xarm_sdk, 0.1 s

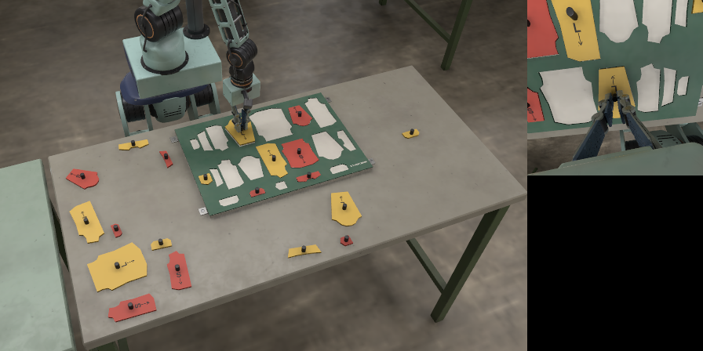R 262 171 35, -5 -1 -100, 16 -99 0, 11. Base. Camera 1439 -222 1222, -61 24 -76, 35 93 2
arm.set_servo_cartesian([261.7, 170.6, 35.3, 180.0, 2.7, 9.1])
arm.set_gripper_position(65)
base.move(0.0, 0.0, 0.0)

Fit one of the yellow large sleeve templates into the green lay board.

arm.set_servo_cartesian([261.7, 170.6, 31.3, 180.0, 2.7, 9.1])
arm.set_gripper_position(0)
base.move(-0.2, 0.1, 0.0)
